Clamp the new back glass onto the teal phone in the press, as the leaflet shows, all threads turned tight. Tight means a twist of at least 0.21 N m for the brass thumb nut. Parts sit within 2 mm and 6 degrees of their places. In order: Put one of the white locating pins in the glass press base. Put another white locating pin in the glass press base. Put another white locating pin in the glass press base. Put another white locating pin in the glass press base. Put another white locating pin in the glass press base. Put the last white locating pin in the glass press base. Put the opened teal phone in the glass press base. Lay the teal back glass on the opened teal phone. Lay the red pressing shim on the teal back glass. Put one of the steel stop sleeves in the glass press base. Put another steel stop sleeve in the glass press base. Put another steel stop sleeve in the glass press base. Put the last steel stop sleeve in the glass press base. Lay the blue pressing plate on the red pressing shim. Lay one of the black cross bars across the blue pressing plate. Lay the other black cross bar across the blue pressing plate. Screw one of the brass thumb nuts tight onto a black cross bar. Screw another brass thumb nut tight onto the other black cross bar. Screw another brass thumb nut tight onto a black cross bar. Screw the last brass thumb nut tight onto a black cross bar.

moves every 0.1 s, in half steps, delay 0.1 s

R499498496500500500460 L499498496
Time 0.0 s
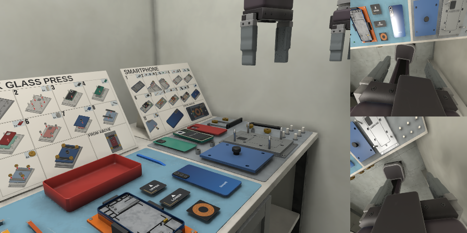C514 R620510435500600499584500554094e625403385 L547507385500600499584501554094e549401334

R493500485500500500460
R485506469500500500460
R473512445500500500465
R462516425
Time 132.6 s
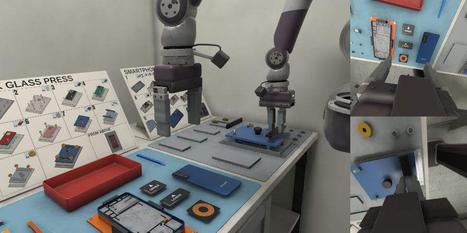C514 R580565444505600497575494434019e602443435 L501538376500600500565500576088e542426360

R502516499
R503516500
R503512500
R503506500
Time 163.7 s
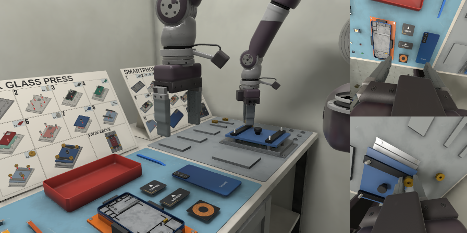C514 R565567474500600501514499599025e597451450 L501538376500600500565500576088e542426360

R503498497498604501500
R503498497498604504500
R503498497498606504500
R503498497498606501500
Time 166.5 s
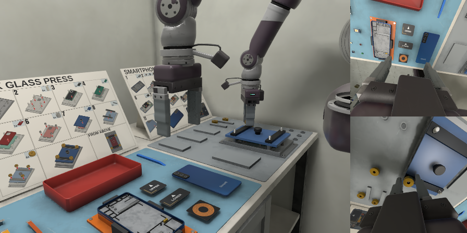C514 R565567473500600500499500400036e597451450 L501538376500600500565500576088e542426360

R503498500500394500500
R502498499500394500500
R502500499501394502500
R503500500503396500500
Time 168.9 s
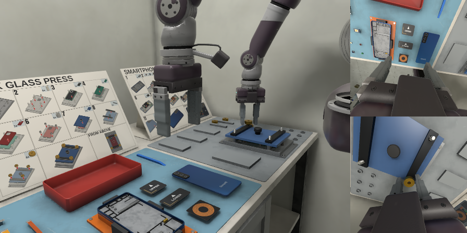C514 R565567473500600500400500500036e597451450 L501538376500600500565500576088e542426360

R502498499500440500500
hold
hold
R502498499500500500500
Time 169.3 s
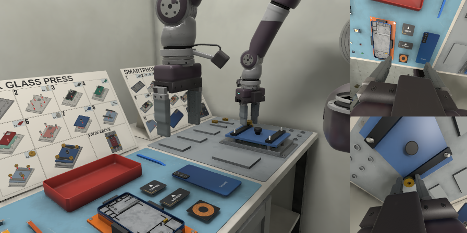C514 R565567473500600500407500464036e597451450 L501538376500600500565500576088e542426360

hold
R502498499500500500480
hold
hold
hold
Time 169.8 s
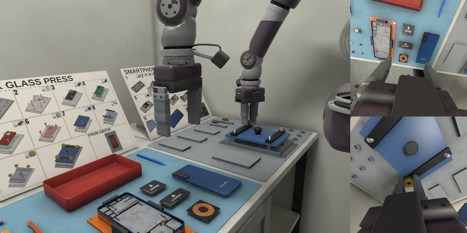C514 R565567473500600500407500464025e597451450 L501538376500600500565500576088e542426360

R503498500501508502500e506506498 Le498500501
R503498500500544500500
R503498500498582501500
R503498500498600501500
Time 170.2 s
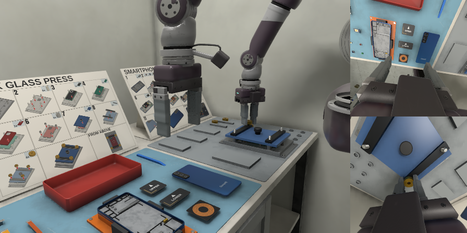C514 R565567473500600500401500485025e597451450 L501538376500600500565500576088e541426360

R503498500498604501500
R503498500498606501500
R503498500498606501500
R503498500498604501500
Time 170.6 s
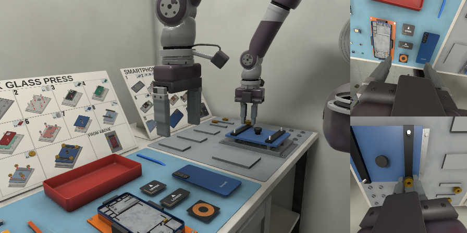C514 R565567473500600500419500559025e597451450 L500538376500600500565500576088e541426360

R504498499498606501500
R504498499498606501500
R504498499498604501500
R504498499498606501500
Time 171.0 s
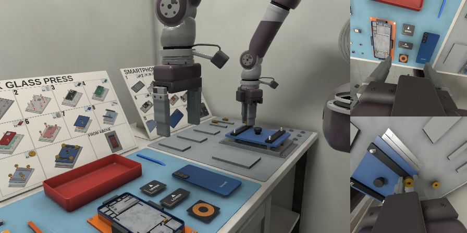C514 R565567474500600500485500599025e597451450 L500538376500600500565500576088e541426360

R506498498498606501500
R506498498498604501500
R506498498498604501500
R505498496498606501500
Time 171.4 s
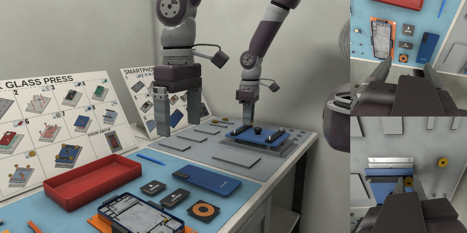C514 R565567474500600501559499581025e597451450 L500538376500600500565500576088e542426360

R505498496497606503500
R505498496497604503500
R505498496497604503500
R503498495497606503500
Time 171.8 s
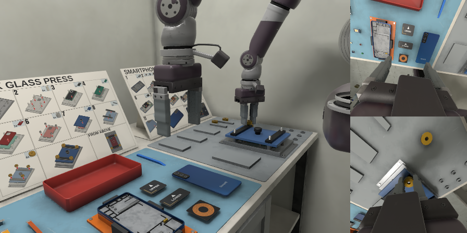C514 R565567474500600501599500515025e597451450 L501538376500600500565500576088e542426360

R503498495497606503500
R502498496498604501500
R502498496498604501500
R502498496498604501500
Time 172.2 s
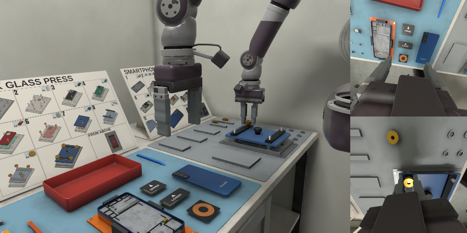C514 R565567474500600501581500441025e597451450 L501538376500600500565500576088e542426360

R502498496498606501500
R500498497497606503500
R500498497498604504500
R500498497500604503500
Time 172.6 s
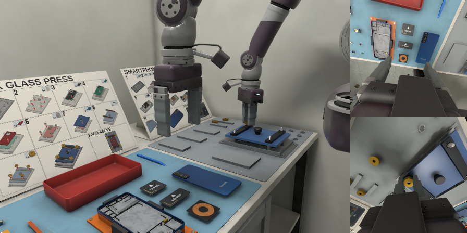C514 R565567474500600500515500401025e597451450 L501538376500600500565500576088e541426360

R500498497498598501500
R500498497498562501500
R502498499498522501500
hold
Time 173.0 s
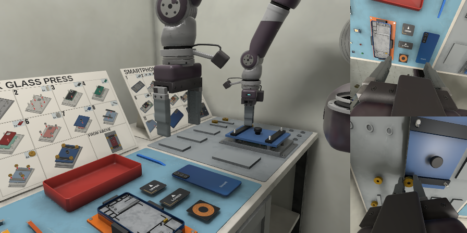C514 R565567473500600500460500408025e597451450 L501538376500600500565500576088e541426360

hold
R502498499500500500511
Re505506496 Le500498500
hold
R502498499
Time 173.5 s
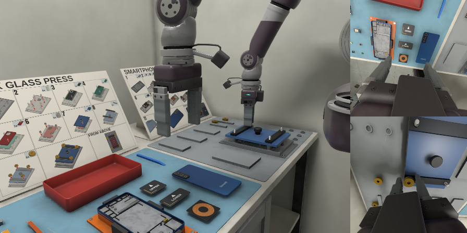C514 R565567474500600500459500409036e597451450 L501538376500600500565500576088e541426360

R502500499500476500500
R502500499500434500500
R502498499500406500500
R503498500500398500500
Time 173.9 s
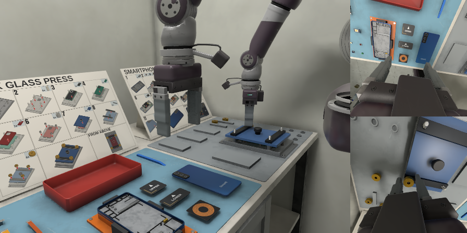C514 R565567473500600500481500402036e597452450 L501538376500600500565500576088e541426360

R503498500500396500500
R502498499500394500500
R502498499501394502500
R502500499501396502500
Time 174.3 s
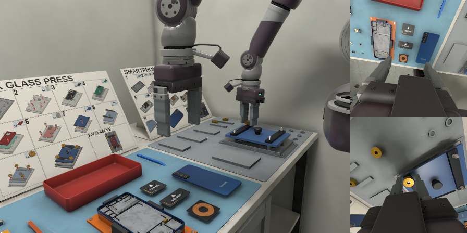C514 R565567473500600500555500417036e597451450 L501538376500600500565500576088e541426360

R503500500502394499500
R503498500502394499500
R502498499502396499500
R502498499502396499500
